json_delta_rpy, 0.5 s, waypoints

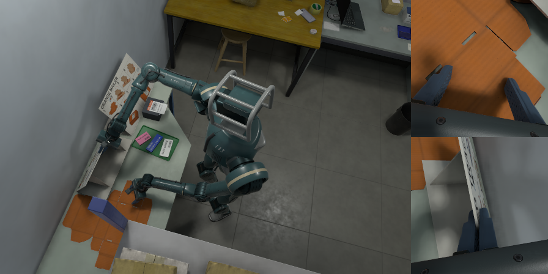R 642 -231 252, 63 12 -77, 71 -51 49, 3. L 571 -21 18, 53 -2 -85, -4 -100 0, 76. Base. Camera 408 484 1671, -20 -39 -90, -94 35 5

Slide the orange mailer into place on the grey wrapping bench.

{"right": {"position": {"x": 0.8, "y": -0.3, "z": 0.1}, "rotation": {"roll": -0.1, "pitch": -0.1, "yaw": 0.0}, "grip": 0.00}, "left": {"position": {"x": 0.6, "y": 5.4, "z": 13.9}, "rotation": {"roll": 0.4, "pitch": 2.0, "yaw": -3.4}, "grip": 0.91}, "base": {"forward": -0.1, "left": 0.0, "turn_left": 0.0}}
